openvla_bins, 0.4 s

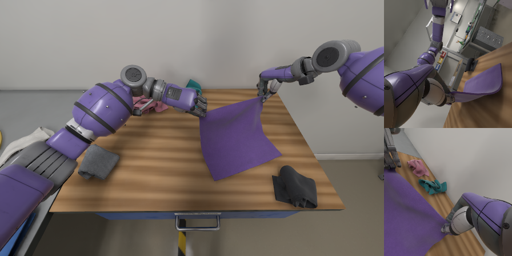R 253 -113 555, -4 60 80, -58 -66 47, 0, tips 16 36 126, 17 53 126, 4 48 125, -12 47 122. L 30 -46 502, 62 31 72, -73 -11 67, 0, tips 18 -41 125, 16 -54 126, 4 -45 124, -13 -47 122. Base. Head 0 50. Camera 1302, 0 -64 -77

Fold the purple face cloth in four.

121 121 149 131 126 129 0 128 128 128 128 128 128 128 128 128 128 128 128 121 121 149 128 128 128 0 128 128 128 128 128 128 128 128 128 128 128 128 128 128 128 128 128
